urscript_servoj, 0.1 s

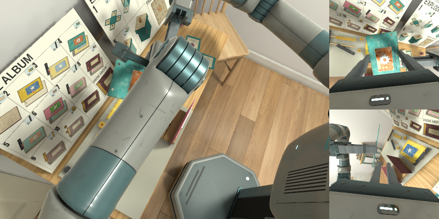R joints 71 42 -56 96 -53 78 24, 574 -88 240, -24 82 -51, 32 -43 -84, 20. L joints 95 28 -74 119 -100 88 113, 581 17 252, 39 -26 -88, 30 -87 39, 109. Torso joints 635. Base. Camera 433 277 732, 11 -42 -90, -86 -50 13
servoj([1.2423, 0.7404, -0.9809, 1.6731, -0.9324, 1.3546, 0.4171]) # right
rq_move(216) # right
servoj([1.6646, 0.4885, -1.2922, 2.0702, -1.7524, 1.5422, 1.9706]) # left
rq_move(37) # left
set_torso([0.635])
set_base([0.000, 0.000, 0.0000])

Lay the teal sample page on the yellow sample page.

servoj([1.3120, 0.7664, -1.0282, 1.8096, -1.0501, 1.3095, 0.5679]) # right
servoj([1.7156, 0.4991, -1.2625, 2.0059, -1.6465, 1.5666, 1.7198]) # left
rq_move(43) # left
